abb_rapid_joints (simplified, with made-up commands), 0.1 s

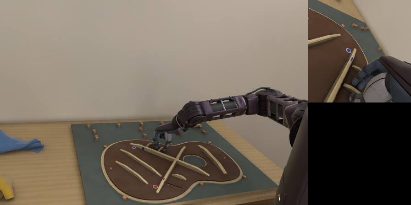R joints 60 71 -76 111 41 -59 63, 499 -319 34, 2 -3 -100, 98 -19 3, 13, tips 12 26 105, 20 52 106, 5 53 105, -8 34 53, -18 33 48. Torso joints 709. Base. Camera 206 566 558, 34 -87 -35, -91 -40 13
MoveAbsJ [60.0,71.5,-76.2,110.7,40.6,-58.7,62.9], v10, fine, tool0;
g_MoveTo 13.4;
Set_thumb [11.8,26.4,104.6];
Set_index [20.0,51.7,105.7];
Set_middle [5.4,53.2,105.5];
Set_ring [-8.1,34.2,52.9];
Set_little [-18.0,33.2,47.9];
Set_torso [709.2];
Set_base [0.0,0.0,0.0];

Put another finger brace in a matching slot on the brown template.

MoveAbsJ [61.4,73.8,-75.0,111.1,43.5,-59.9,61.7], v100, fine, tool0;
g_MoveTo 32.7;
Set_thumb [12.8,16.4,104.6];
Set_index [19.8,61.5,105.6];
Set_middle [5.4,61.1,105.4];
Set_ring [-8.1,34.2,54.7];
Set_little [-17.9,33.2,48.7];
